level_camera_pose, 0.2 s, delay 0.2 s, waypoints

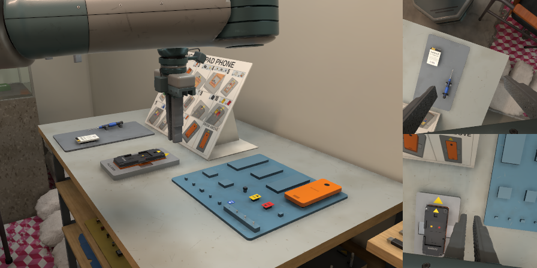R -66 305 856, 0 100 0, 54 0 -84, 13. L -454 144 1175, 0 100 0, -87 0 50, 128. Base. Camera 402, 0 33 94, 100 0 0
R483576464500600500554500416013 L387536544500600500413500550128 B500500500

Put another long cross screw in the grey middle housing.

R492576449500600500555500416013
